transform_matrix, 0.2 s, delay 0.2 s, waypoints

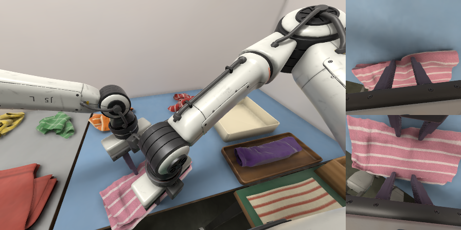R 276 -27 17, 6 4 -100, 47 -88 -1, 44. L 378 29 18, -10 -6 -99, 47 -88 1, 44. Base. Head -15 42. Camera 151 -22 439, 72 -19 -67, -26 -97 0
right matrix: 0.878 0.475 0.061 0.276 0.473 -0.880 0.040 -0.027 0.073 -0.006 -0.997 0.017; gripper: 0.044
left matrix: 0.874 0.475 -0.105 0.378 0.470 -0.880 -0.064 0.029 -0.123 0.007 -0.992 0.018; gripper: 0.044
base: 0.000 0.000 0.000
head: -0.263 0.732

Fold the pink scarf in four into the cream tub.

right matrix: 0.874 0.481 0.069 0.276 0.479 -0.877 0.040 -0.026 0.080 -0.002 -0.997 0.013
left matrix: 0.873 0.475 -0.107 0.378 0.471 -0.880 -0.064 0.029 -0.124 0.005 -0.992 0.016
head: -0.278 0.732
